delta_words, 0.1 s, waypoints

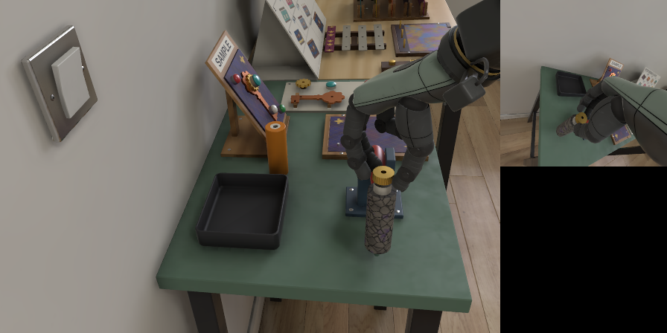R 131 362 471, -1 100 0, -68 0 74, 25, tips 19 34 149, 31 78 150, 8 78 149, -13 48 80. Base. Camera 530, -6 58 81, 100 10 0

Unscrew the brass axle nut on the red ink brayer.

R right 1 cw 11 tipright 1 close 1t500502500i500499500m500500500r500500500 B500500500
